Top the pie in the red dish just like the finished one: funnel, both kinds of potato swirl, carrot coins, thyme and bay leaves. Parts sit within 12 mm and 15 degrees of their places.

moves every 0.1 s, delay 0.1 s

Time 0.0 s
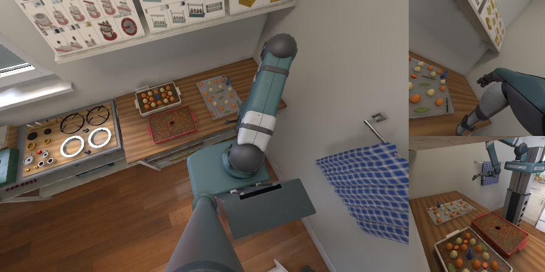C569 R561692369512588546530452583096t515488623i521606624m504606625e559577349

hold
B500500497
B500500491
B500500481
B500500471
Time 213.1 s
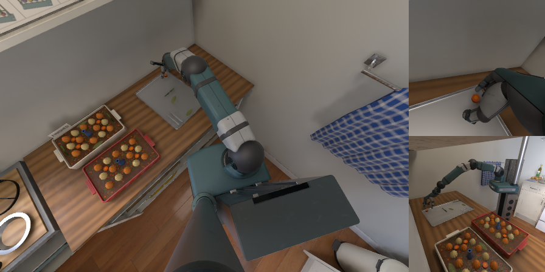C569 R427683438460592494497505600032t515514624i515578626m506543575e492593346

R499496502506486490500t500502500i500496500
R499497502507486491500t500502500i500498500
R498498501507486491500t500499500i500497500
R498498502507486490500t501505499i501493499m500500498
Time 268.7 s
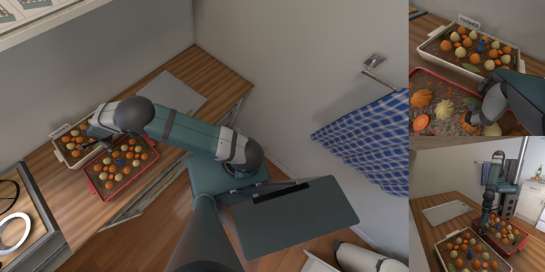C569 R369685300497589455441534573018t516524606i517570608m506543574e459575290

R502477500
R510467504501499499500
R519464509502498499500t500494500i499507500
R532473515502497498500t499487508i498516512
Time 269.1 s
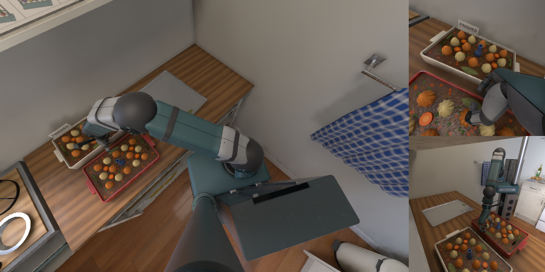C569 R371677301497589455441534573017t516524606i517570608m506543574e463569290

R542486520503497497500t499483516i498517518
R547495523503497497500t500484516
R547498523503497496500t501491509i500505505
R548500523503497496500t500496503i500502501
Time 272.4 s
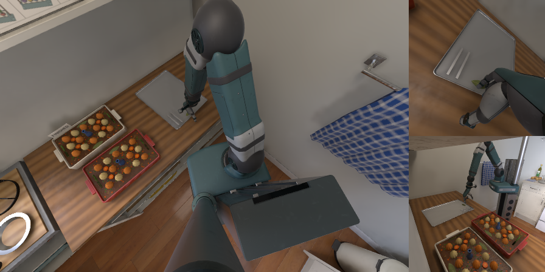C569 R481685352520592468451538578050t515502625i515591625m506543574e507544319

R500511501
R496507503500499500500
R492502505
R490500507500499500500
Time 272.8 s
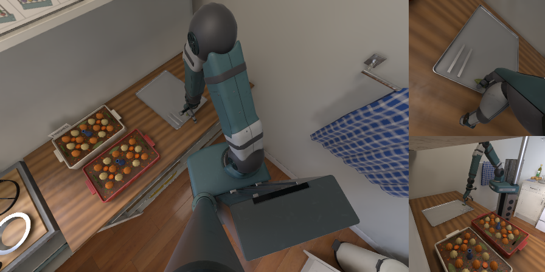C569 R481689353520592468450538578050t515502625i515590626m506543574e505548322

R489500509500499500500i501502500
R489500509500499500500
R490500510
R492500511
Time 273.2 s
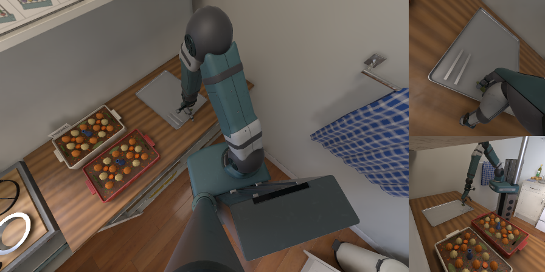C569 R476689356521592468449538577050t515502625i515591626m506543574e503549323

R493501512i500502500
R494501513
R496500512
R498500508i499503499
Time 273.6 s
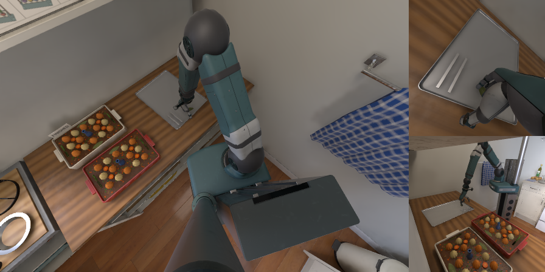C569 R473689361521593468449538577050t515502625i516590626m506543574e502551325

R499498503500501500500t500502499i499499497
R500491501501502501500t501507494i500490485
R501485502502504503500t501512486i501487483
R503487503504509505500t500510484i501490487
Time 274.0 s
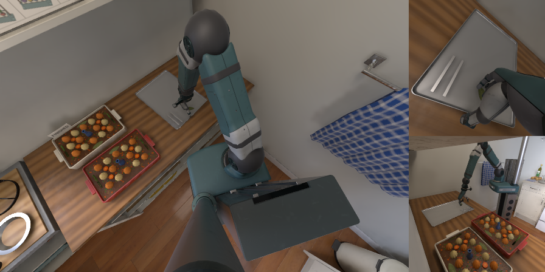C569 R472688363520593468450537578044t516505623i515586621m506543574e502550324

R503493504505513507500t500508488i500497495
R503498506506514509500t500504494i501497498
R504501506507514510500t500503498i500498499
R504502505506514510500t500500499i501497499
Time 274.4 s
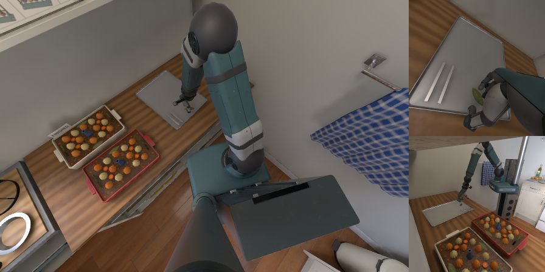C569 R473684365505596473460527588027t516518607i516576608m506543574e505547322

R504502505506514511500t500501500i500499500
R504503505506514511500
R504504505506514511500i500501501
R504504505506513512500
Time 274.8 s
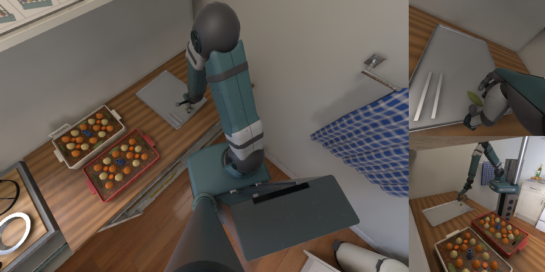C569 R473685368485597483477514596025t516519607i517574607m506543574e506548324

R504504505505513512500
R503504505504511511500
R503503504504509509500
R502503503503506507500
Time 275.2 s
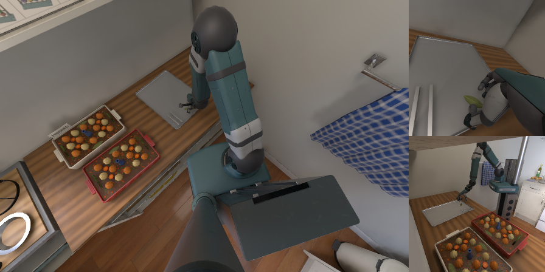C569 R474686371467594494494504600025t516519607i517575608m506543574e506551328

R502502502502504505500
hold
hold
hold
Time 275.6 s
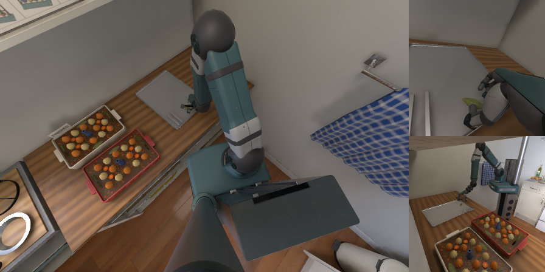C569 R474687372460591500501501600025t516519607i517575608m506543574e506554330

R500500500500500500500
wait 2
R499504502500498498500
R499508504500496496500
R498514505500496496500
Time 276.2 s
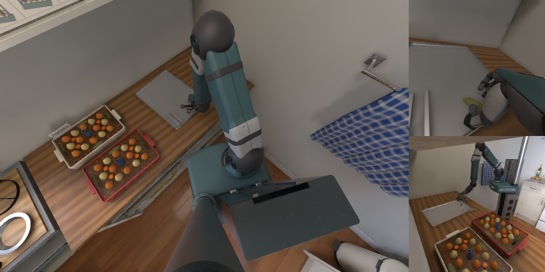C569 R474689372461592499499501600025t516519607i517575608m506543574e505554330

R499517504500496496500
R499517503500497497500
R500514501
R500511500
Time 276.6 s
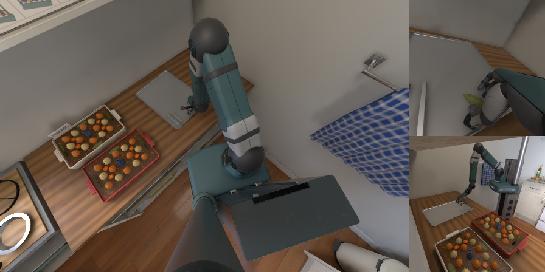C569 R474695373466594497494501600025t516519607i517575608m506543574e503559334

R500509500
R501506500
hold
R500502500500500500500t500504500i500495500
hold
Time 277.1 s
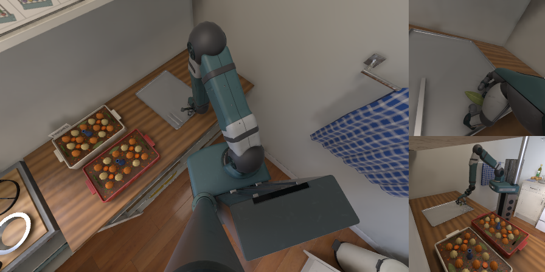C569 R474698374466594497494500600025t517519606i517574607m506543574e502562336

hold
Ri501496500
Ri501496501
Rt499497501i500496501
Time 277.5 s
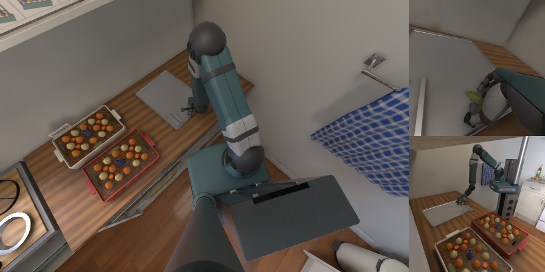C569 R474698374466594497494501600019t517522606i517569607m506543574e502562336

Ri500496501
Ri500495500
R501502499i500495500
Ri500495500
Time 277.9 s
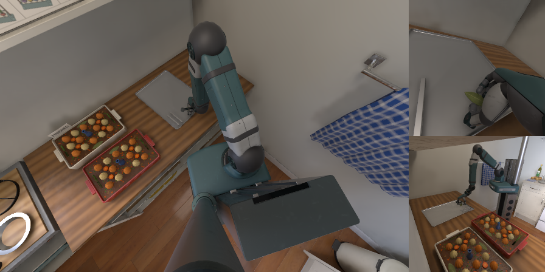C569 R473698374466594497494501600018t517521606i518564608m506543574e502562336

Ri500495500
Ri500495500
Ri501495500
Ri501495500
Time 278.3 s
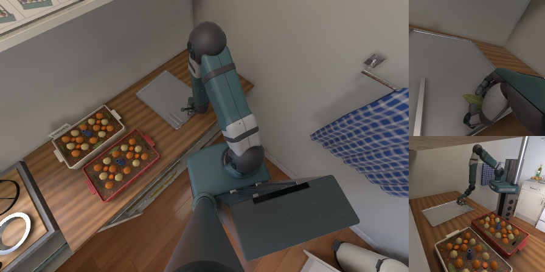C569 R474698374466594497494501600015t517521606i518558608m506543574e502562336

Rt499499500i500499500
Rt499502500i500499499m500500499
R500500499m500500497
R500496499
